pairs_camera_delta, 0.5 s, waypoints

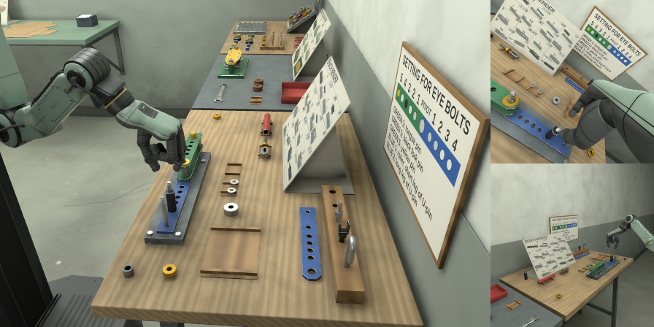R -182 2 923, 4 86 50, 100 1 -9, 16, tips 20 31 149, 20 80 150, 8 52 89, -13 48 79. Base. Camera 626, -1 -86 -50

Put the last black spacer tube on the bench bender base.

position x=+0 y=+0 z=+0 rotation rx=+0.3 ry=-0.2 rz=+0.3 thumb thumb_x=+0 thumb_y=+0 thumb_z=+0 index index_x=+0 index_y=+0 index_z=+0 middle middle_x=+0 middle_y=+0 middle_z=+0 ring ring_x=+0 ring_y=+0 ring_z=-1 | base forward=+12 left=+0 turn_left=+1.9
